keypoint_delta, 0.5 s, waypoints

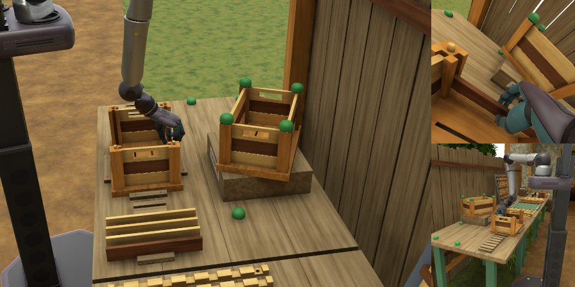R -150 875 1508, 2 100 1, 99 -3 17, 19, tips 15 30 124, 24 64 125, 6 64 125, -10 41 66, -22 39 59. Base. Camera 977, 0 51 86, 100 -1 0

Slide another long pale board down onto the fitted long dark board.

R491379393497500518503501477t500499500i500501500m500501500r500500499l500500500 B500500500
